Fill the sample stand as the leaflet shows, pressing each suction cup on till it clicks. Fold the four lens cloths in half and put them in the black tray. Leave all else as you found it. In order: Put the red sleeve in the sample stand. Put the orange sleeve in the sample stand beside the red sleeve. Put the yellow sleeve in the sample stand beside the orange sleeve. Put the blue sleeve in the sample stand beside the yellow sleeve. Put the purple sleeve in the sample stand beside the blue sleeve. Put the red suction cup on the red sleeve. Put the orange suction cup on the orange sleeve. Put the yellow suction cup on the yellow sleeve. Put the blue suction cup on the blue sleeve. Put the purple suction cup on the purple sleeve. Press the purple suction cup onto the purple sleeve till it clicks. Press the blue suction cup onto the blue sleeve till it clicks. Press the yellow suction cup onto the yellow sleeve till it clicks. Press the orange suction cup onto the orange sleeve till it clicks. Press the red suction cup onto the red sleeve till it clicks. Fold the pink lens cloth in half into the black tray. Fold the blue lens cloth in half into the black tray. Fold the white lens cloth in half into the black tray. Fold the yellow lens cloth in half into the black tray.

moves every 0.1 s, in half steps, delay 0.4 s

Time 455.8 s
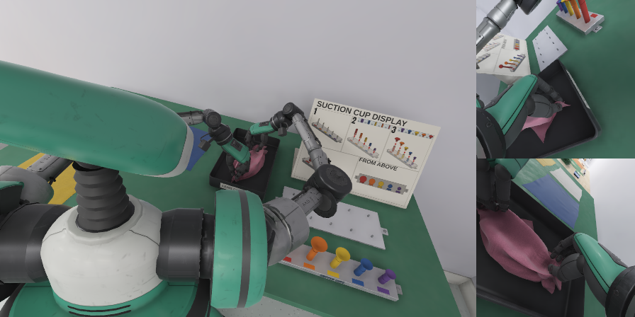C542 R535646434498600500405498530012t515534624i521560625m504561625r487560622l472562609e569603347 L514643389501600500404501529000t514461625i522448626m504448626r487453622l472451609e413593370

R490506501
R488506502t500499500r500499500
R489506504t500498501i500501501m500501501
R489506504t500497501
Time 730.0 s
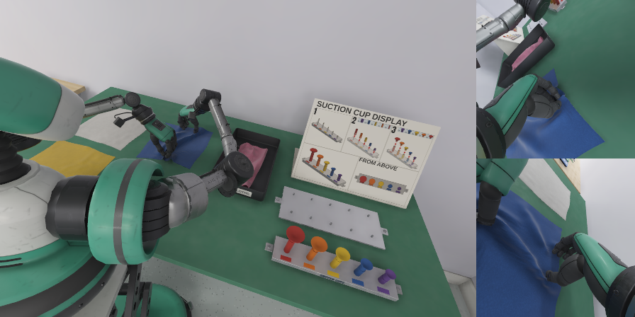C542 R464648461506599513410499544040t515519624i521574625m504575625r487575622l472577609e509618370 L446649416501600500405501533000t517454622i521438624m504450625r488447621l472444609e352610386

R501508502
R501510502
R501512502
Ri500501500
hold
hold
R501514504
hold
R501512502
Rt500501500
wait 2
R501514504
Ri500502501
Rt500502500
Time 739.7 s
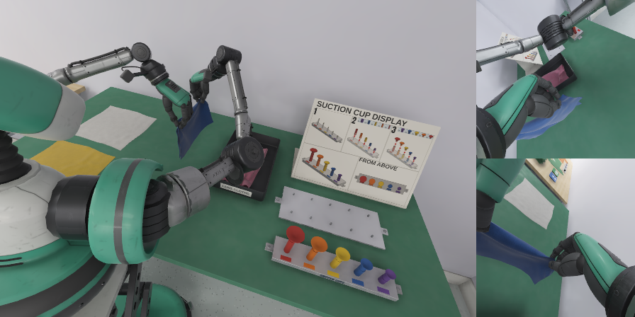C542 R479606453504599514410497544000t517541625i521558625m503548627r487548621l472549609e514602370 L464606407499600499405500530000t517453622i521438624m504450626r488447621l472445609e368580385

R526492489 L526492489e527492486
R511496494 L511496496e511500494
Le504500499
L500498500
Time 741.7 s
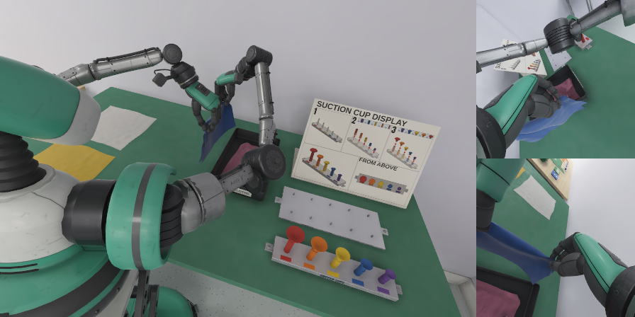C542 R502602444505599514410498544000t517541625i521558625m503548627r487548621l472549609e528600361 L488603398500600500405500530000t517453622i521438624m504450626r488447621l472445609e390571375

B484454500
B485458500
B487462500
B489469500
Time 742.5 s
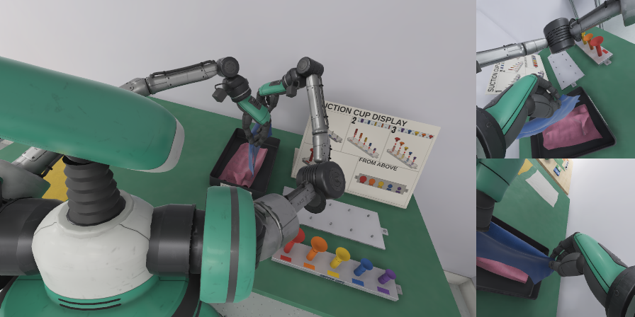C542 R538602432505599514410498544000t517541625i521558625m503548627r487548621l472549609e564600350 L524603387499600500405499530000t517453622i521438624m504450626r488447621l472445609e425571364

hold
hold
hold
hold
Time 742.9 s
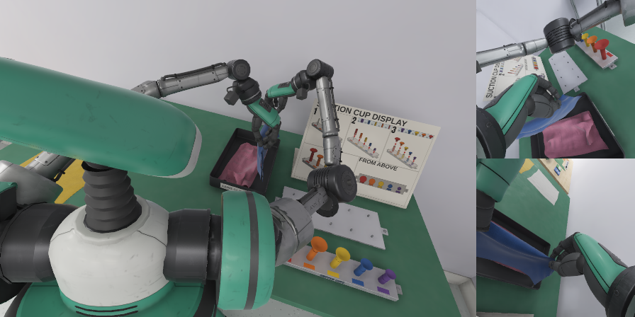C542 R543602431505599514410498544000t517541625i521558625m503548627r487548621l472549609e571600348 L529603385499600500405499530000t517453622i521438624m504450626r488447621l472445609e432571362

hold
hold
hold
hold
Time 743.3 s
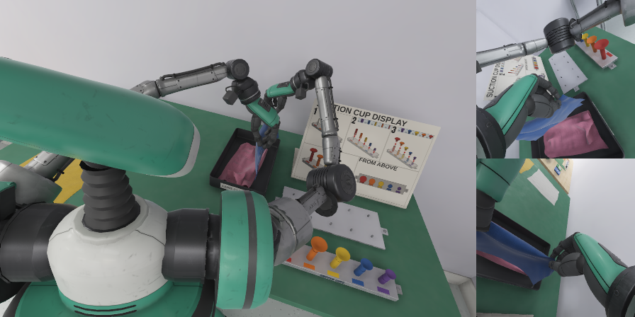C542 R543602431505599514410498544000t517541625i521558625m503548627r487548621l472549609e570600348 L528603385499600500405499530000t517453622i521438624m504450626r488447621l472445609e432571362

hold
hold
hold
hold
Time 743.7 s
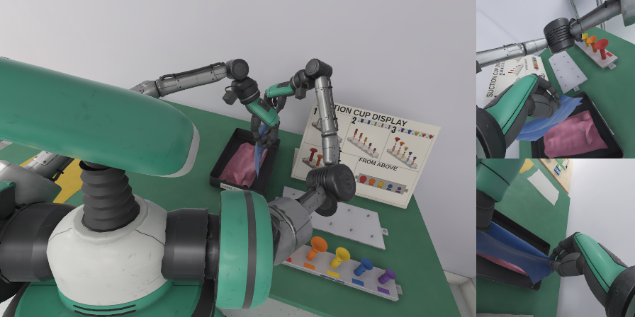C542 R543602431505599514410498544000t517541625i521558625m503548627r487548621l472549609e570600348 L528603385499600500405500530000t517453622i521438624m504450626r488447621l472445609e432571362

hold
hold
hold
hold
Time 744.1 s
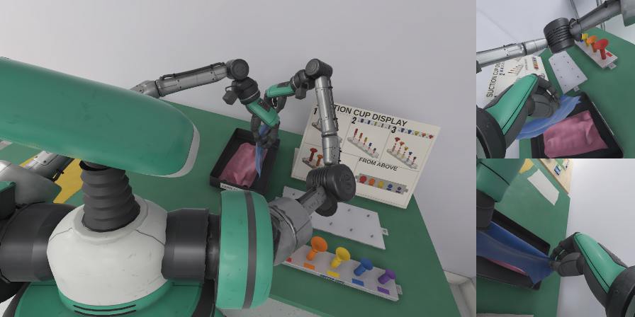C542 R543602431505599514410498544000t517541625i521558625m503548627r487548621l472549609e570600348 L528603385499600500405500530000t517453622i521438624m504450626r488447621l472445609e432571362

hold
hold
hold
hold
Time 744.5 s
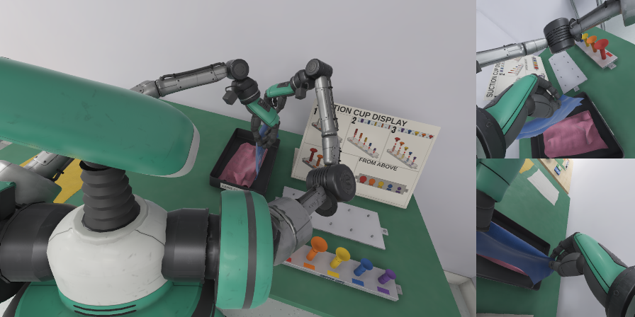C542 R543602431505599514410498544000t517541625i521558625m503548627r487548621l472549609e570600348 L528603385499600500405500530000t517453622i521438624m504450626r488447621l472445609e432571362

hold
hold
hold
hold
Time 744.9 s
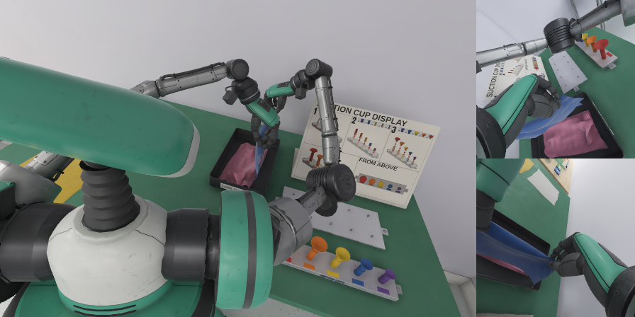C542 R543602431505599514410498544000t517541625i521558625m503548627r487548621l472549609e570600348 L528603385499600500405500530000t517453622i521438624m504450626r488447621l472445609e432571362

R502504499 L502504499
R506510498 L506510498
R511518494 L511520496
R514526493 L515526495
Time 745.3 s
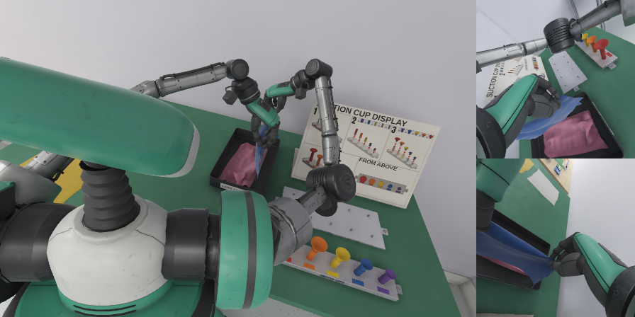C542 R543602431505599514410498544000t517541625i521558625m503548627r487548621l472549609e570600348 L528603385499600500405500530000t517453622i521438624m504450626r488447621l472445609e432571362

R515532495 L515530495
R513532495 L513530495
R508530497 L507532495
R501530497 L501530497
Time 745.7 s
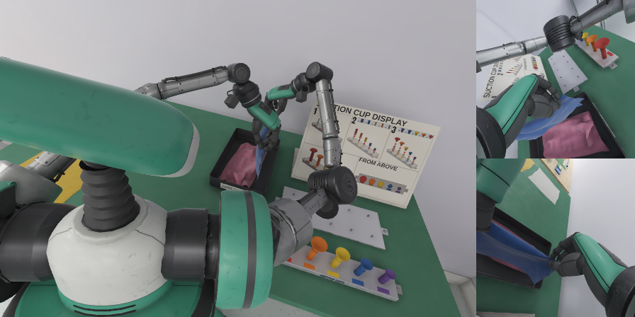C542 R544605430505599514410498544000t517541625i521558625m503548627r487548621l472549609e571601347 L530606385499600500405500530000t517453622i521438624m504450626r488447621l472445609e433572362

R499528498 L500528500
R499528498 L498528501
R496528501 L494528502
R491526503 L491526503e486506507
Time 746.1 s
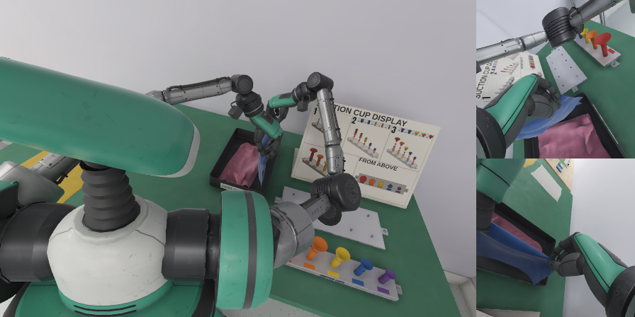C542 R547612430505599514410498544000t517541625i521558625m503548627r487548621l472549609e573604343 L532612384499600500405499530000t517453622i521438624m504450626r488447621l472445609e434575362

R487526505 L487524505e484504508
R484524503 L484524503e482504509
R482526504 L484526503
R480524505 L482526504
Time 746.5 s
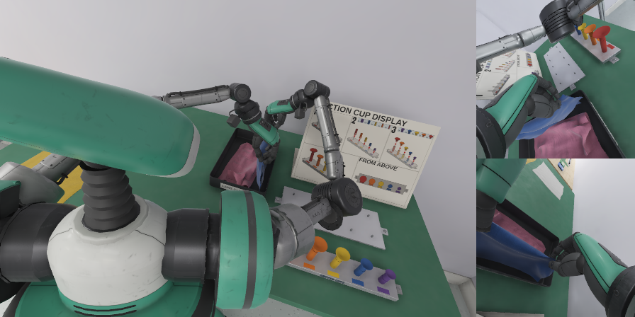C542 R546618430505599514410498544000t517541625i521558625m503548627r487548621l472549609e574606341 L532618384499600500405500530000t517453622i521438624m504450626r488447621l472445609e433578364

R480526505 L480526505
R479526505501500502500 L477526508
R479526505 L479526507
R479526505 L479524505
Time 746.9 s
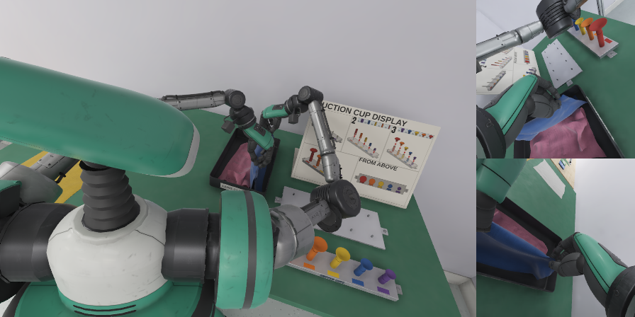C542 R543623431505599514410498544000t517541625i521558625m503548627r487548621l472549609e574609341 L528623385500600500405500530000t517453622i521438624m504450626r488447621l472445609e429579365

R479524507 L479524505m501504498
R479522507 L479524505
R480522505 L479522507
R480522505 L480520505
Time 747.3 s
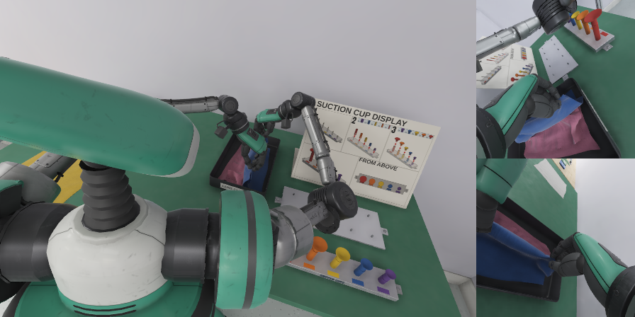C542 R539629432504599515410497544000t517541625i521558625m503548627r487548621l472549609e573611341 L524629386500600500405500530000t517453622i521438624m504450626r488447621l472445609e424582367

R480520505 L480520505
R480518505 L480520505
R480518505 L481520507
R480518505 L481518507
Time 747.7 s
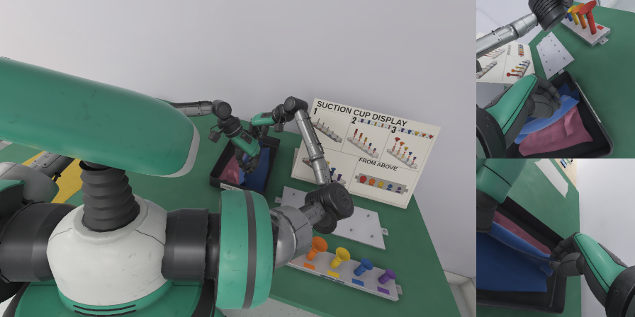C542 R534634433504599514410498544000t517541625i521558625m503548627r487548621l472549609e572613342 L520634388500600500405500530000t517453622i521438624m504449626r488447621l472445609e420584369

R483516506 L482516504
R487514505 L484512503e484518503
R486512503 L486512503
R486510503 L489512504
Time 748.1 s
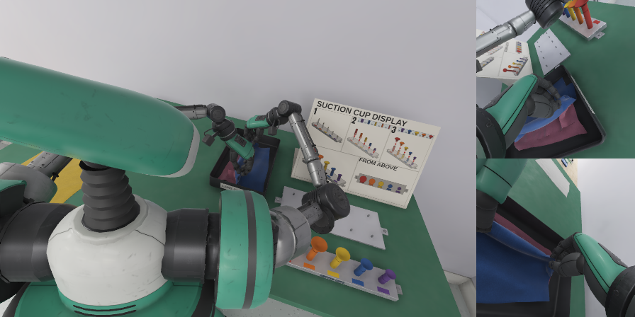C542 R530638435504599515410497544000t517541625i521558625m503548627r487548621l472549609e571615343 L516638389500600500405500530000t517453622i521438624m504449626r488447621l472445609e416587370

R490506501 L491508503
R494504502 L494504502
hold
L499500498
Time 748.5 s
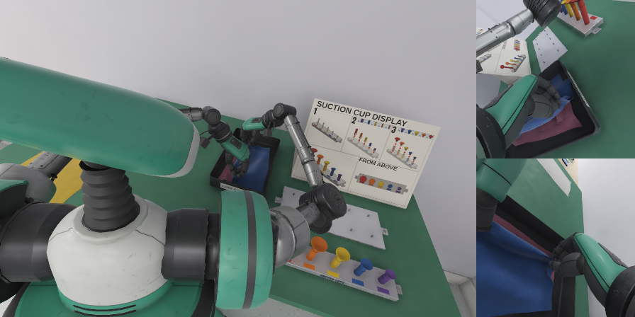C542 R527641436504599514410498544000t517541625i521558625m503548627r487548621l472549609e570617344 L513641390500600500405500530000t517453622i521438624m504449626r488447621l472445609e413590371

L499500498
hold
hold
hold
hold
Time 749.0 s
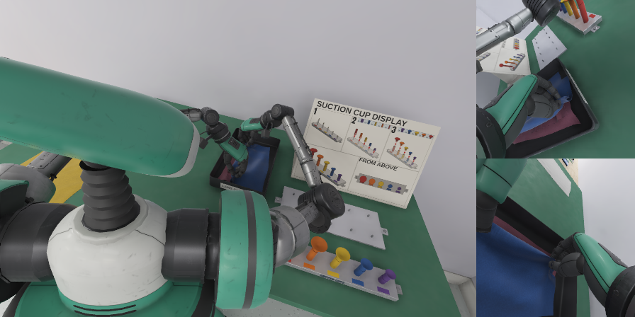C542 R526642436504599515410497544000t517541625i521558625m503548627r487548621l472549609e569617344 L512642390500600500405500530000t517453622i521438624m504449626r488447621l472445609e412591371

Re506486500
Re514472497
R499498498e516464497
R497500499e514464497
Re512464498
Re512466498
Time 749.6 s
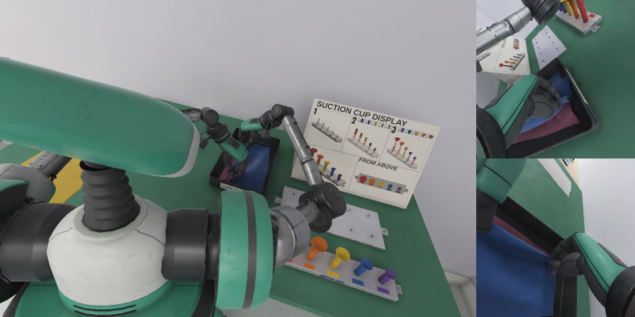C542 R526642436505599515410498544000t517541625i521558625m503548627r487548621l472549609e569616344 L512642390500600500405500530000t517453622i521438624m504449626r488447621l472445609e412591371

hold
hold
R499500498
Re502490499
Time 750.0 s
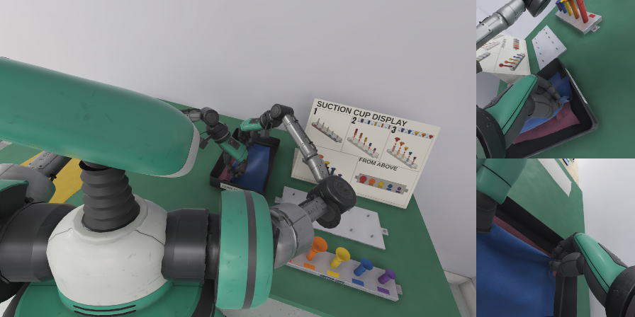C542 R526642436505599515410498544000t517541625i521558625m503548627r487548621l472549609e572609343 L512642390500600500405500530000t517453622i521438624m504449626r488447621l472445609e412591371

hold
hold
hold
hold
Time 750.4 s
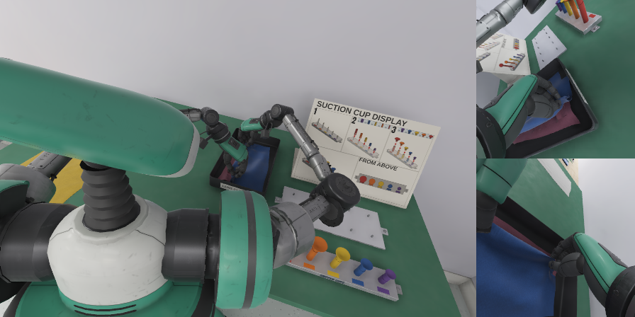C542 R526642436504599515410497544000t517541625i521558625m503548627r487548621l472549609e573606343 L512642390500600500405500530000t517453622i521438624m504449626r488447621l472445609e412591371

hold
R498498501 L498498501
R496498501 L496500501
R494500502 L492500503
R491500505498500501500 L491502503
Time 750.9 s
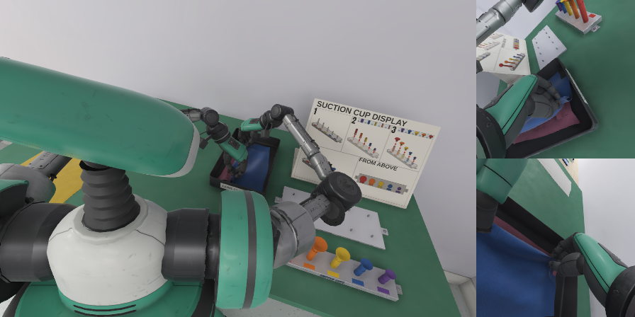C542 R526642436504599515410497544000t517541625i521558625m503548627r487548621l472549609e574605343 L512642390500600500405500530000t517453622i521438624m504449626r488447621l472445609e412591371

R489502506 L489502506500502500500
R489502504 L489504506
R492504503 L491504505
R494504502 L494506502
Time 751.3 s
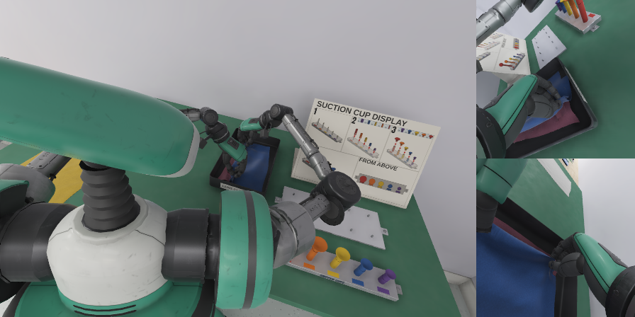C542 R526642436504599515410497544000t517541625i521558625m503548627r487548621l472549609e573605343 L511642391500600500405500530000t517453622i521438624m504449626r488447621l472445609e411591371

R496504501
L498502501
L498500501
R499500498
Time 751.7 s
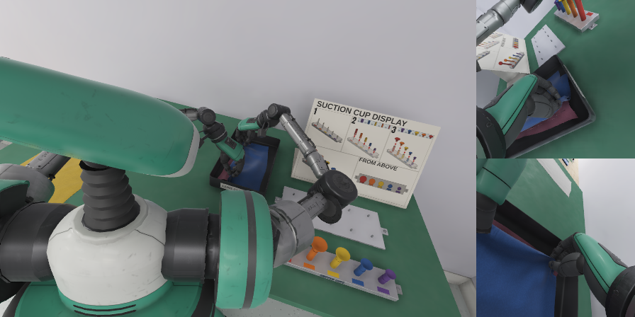C542 R524643437504599514410498544000t517541625i521558625m503548627r487548621l472549609e572606345 L509643392500600500405500531000t517453622i521438624m504449626r488447621l472445609e410592371

L499500498
R500500500
hold
hold
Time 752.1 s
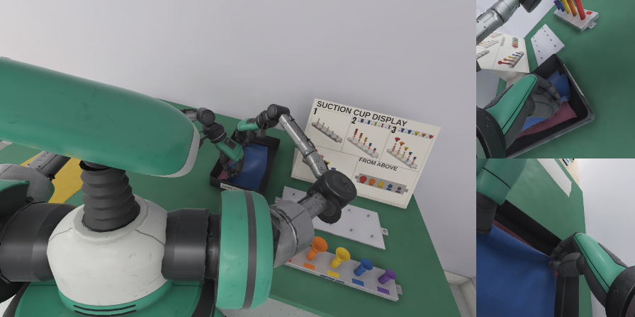C542 R523644438504599514410498544000t517541625i521558625m503548627r487548621l472549609e572606345 L509644392500600500405500531000t517453622i521438624m504449626r488447621l472445609e409592371

hold
Rt499506498i500499500m501498498r500501501l500502500 Lt499496498m500503498r500499500l500499500
Rt499498499i500503500m500507499r500509501l499508501 Lt498506500i500499500m500495499r500494501l500493500
Rt498489500i500507501m501511499r500513500l498516501 Lt498517502i500496501m500487500r500491500l500492500
Rt498485500i500508500m500514499r500516501l500515500 Lt498521503i500495501m500484500r500491500l500489500
Rm500513500r501509499 Li500496501m500488500r500491500l500492500
Rt500494500i500503500r500507500l501507499 Ll500494500
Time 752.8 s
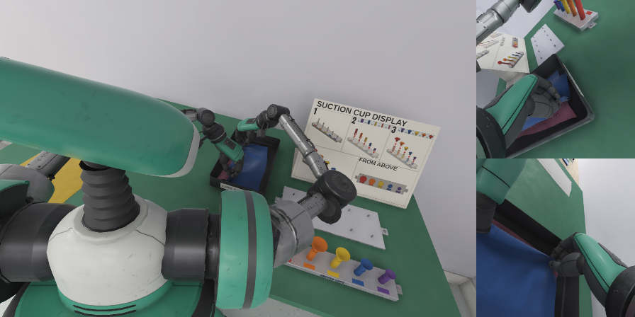C542 R523644438504599514410498544000t517541624i521558625m504549626r487549622l472550609e572606345 L509644392500600500405500531000t517453622i521438624m504449625r488446621l472445609e409592371

Rl501504499
hold
Rr500501500
R499498498 L500498500
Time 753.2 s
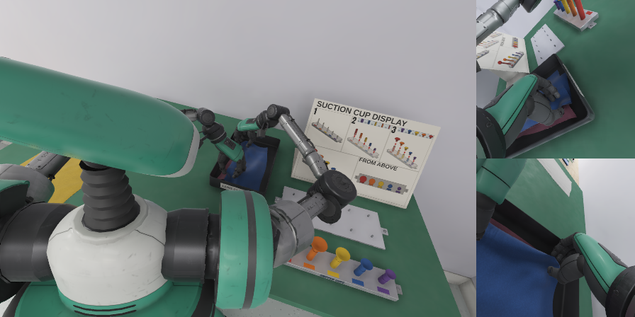C542 R523644438504599514410498544023t515528624i521566625m504565625r488564622l472566610e572606345 L509644392500600500405500531024t515473624i521433625m504433625r488434622l472432609e409592371

R499496498 L500496500
R498494501 L498494501
R498492501 L497494499
R496492501 L496492499
R494488500 L494488502
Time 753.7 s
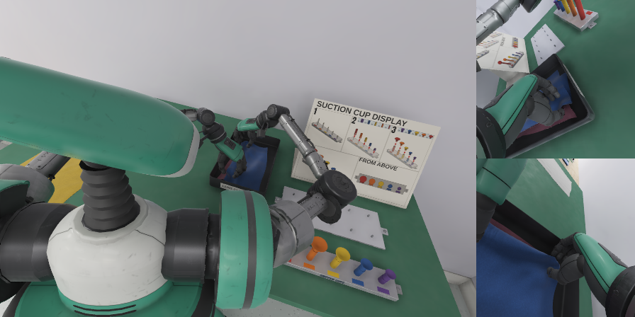C542 R523644437504599514410498544026t515526624i521567625m504567625r487568622l472569609e572606345 L509644392500600500405500531026t515474624i521433625m504432625r488432622l472431609e409592371

R494484500 L492484503
R492480503 L492482503
R492478503 L492478501
R490474501 L490472501
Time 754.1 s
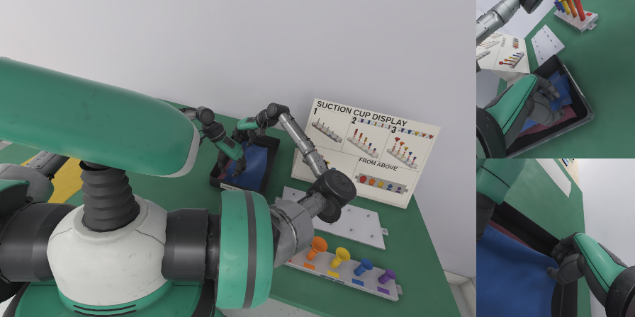C542 R523642438504599514410498544026t515526624i521567625m504567625r487568622l472569609e572606345 L508642392500600500405500531026t515474624i521433625m504432625r488432622l472431609e409591371

R490470501 L490468501e489480498
R490474501 L492474501
R496486501
R498496501 L498496501500500500500
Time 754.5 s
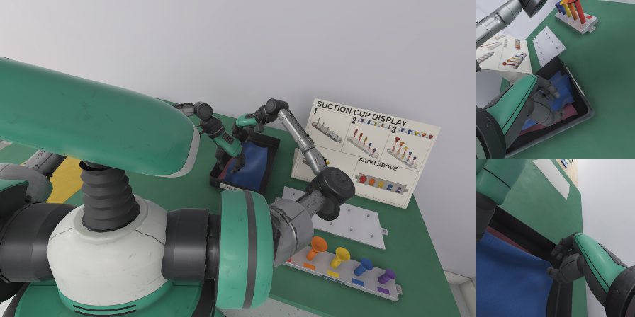C542 R521638438504599514410498544026t515526624i521567625m504567625r487568622l472569609e571605347 L506638393500600500405500531026t515474624i521433625m504432625r488432622l472431609e408590371

L500500500
hold
R497496499t500494500i500506500m500506500r500506500l500506500 L497496499t500506500i500494500m500494500r500494500l500493500
R496492499t500493500i500507500m500507500r500507500l500507500 L494490500t500507500i500493500m500493500r500493500l500492500
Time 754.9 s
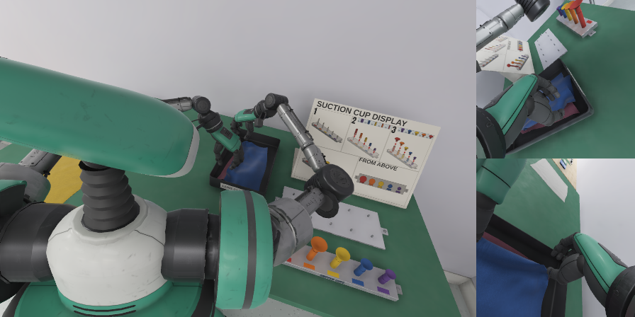C542 R520634439504599514410498544026t515526624i521567625m504567625r487568622l472569609e570604348 L505634393500600500405500531026t515474624i521433625m504432625r488432622l472431609e406587371

R490482501 L489482504
R484472502 L483472506
R479464501499500498500 L479464505
R479462501 L477460506
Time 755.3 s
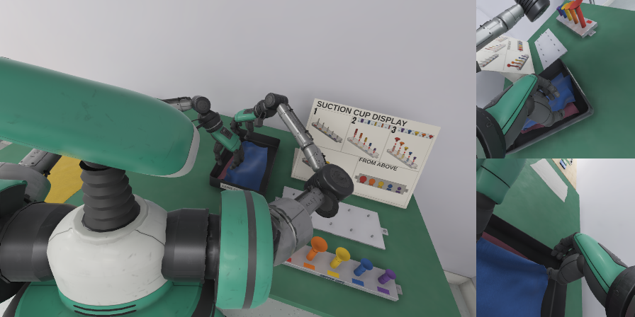C542 R519634439504599514410497544032t515523624i521571625m504571625r487571622l472573609e570604348 L505634393500600500405500531033t515477624i521430625m504429625r488429622l472427610e406587371

R478460504 L477460506
R480462503502500499500 L479462505
R482468502 L481468507500498500500e486482496
R487478500 L487476505e490484497
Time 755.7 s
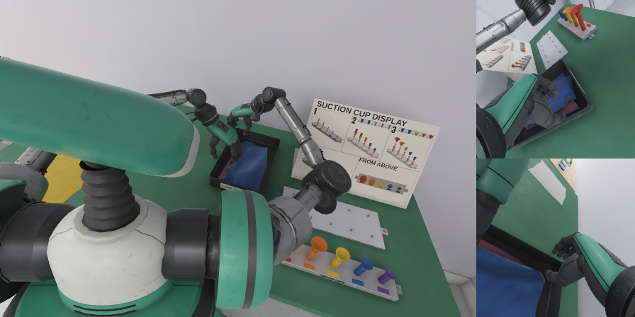C542 R516628439505599514410498544040t515520624i521574625m504574625r487575622l472576609e568602350 L501628394500600500405500531040t515481624i521426625m504425625r488425622l472423609e403585371

R492486501 L492486501e493494498
Le497498499
hold
hold
